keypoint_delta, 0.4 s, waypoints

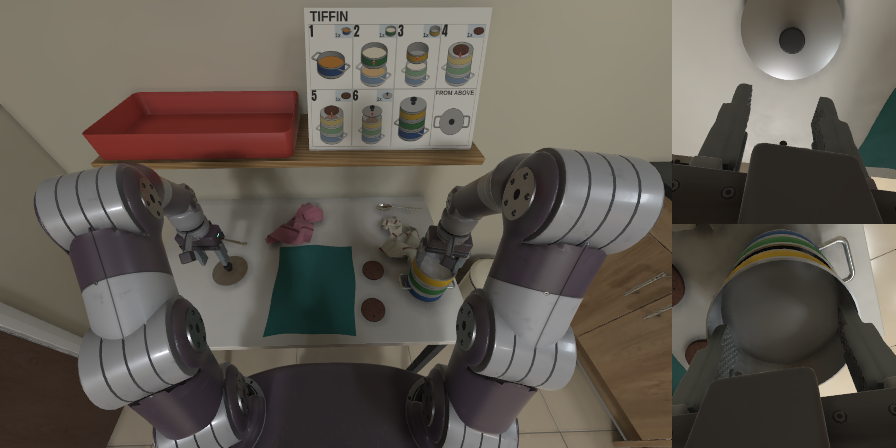R 269 570 369, 2 100 0, 98 -2 -21, 82. L -343 593 398, 1 100 -1, 100 -1 0, 50. Base. Head 0 48. Camera 708, 0 74 67, 100 0 0

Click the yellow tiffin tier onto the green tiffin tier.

R502494502489500500506502496 L500500500500500499500500500 B500500500
